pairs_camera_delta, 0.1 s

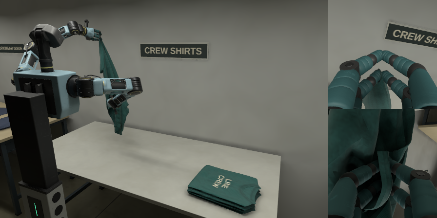R -399 -55 1824, -27 -5 96, -93 27 -25, 0, tips 18 -4 131, 19 10 133, -19 8 132, -19 -6 132. L -466 -526 1715, 54 0 84, 84 -7 -54, 0, tips 19 4 131, 19 -4 133, -19 -7 133, -19 5 132. Base. Camera 865, -2 -95 -30

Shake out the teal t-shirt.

R: position x=+4 y=-34 z=-3 rotation rx=+2.8 ry=-4.1 rz=-5.6 thumb thumb_x=+0 thumb_y=+28 thumb_z=-19 index index_x=+0 index_y=-42 index_z=-32 middle middle_x=+0 middle_y=-40 middle_z=-31 ring ring_x=+0 ring_y=+38 ring_z=-31 | L: position x=-29 y=+4 z=+15 rotation rx=-4.1 ry=-2.1 rz=-3.3 thumb thumb_x=+0 thumb_y=-27 thumb_z=-18 index index_x=+0 index_y=+41 index_z=-34 middle middle_x=+0 middle_y=+42 middle_z=-35 ring ring_x=+0 ring_y=-40 ring_z=-33 | base forward=+0 left=+0 turn_left=+0.0
